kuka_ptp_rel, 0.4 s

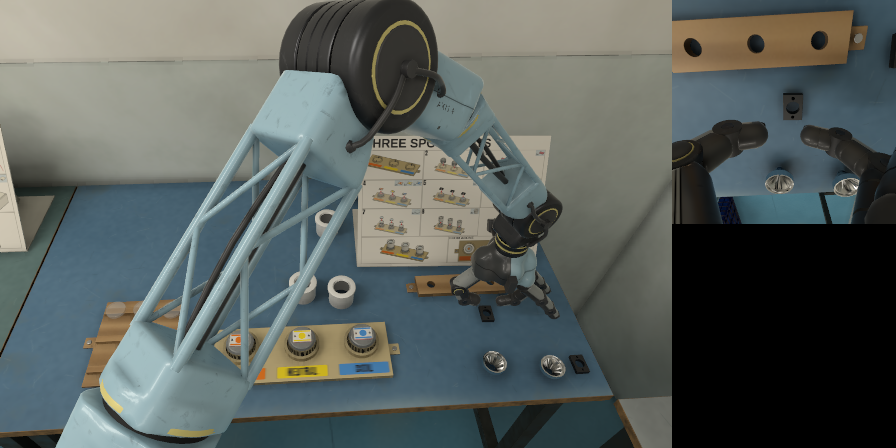R joints 34 53 -24 92 28 41 25, 518 -568 55, -1 -1 -100, -11 -99 1, 32, tips 0 -28 158, 30 124 157, 0 27 160, -30 124 157. Torso joints 541. Base. Camera -16 -194 873, 69 -7 -72, -8 -100 2

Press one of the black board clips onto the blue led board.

PTP_REL {A1 1.60, A2 2.96, A3 1.36, A4 -2.11, A5 0.16, A6 -1.15, A7 -2.19}
GRIP(31.7)
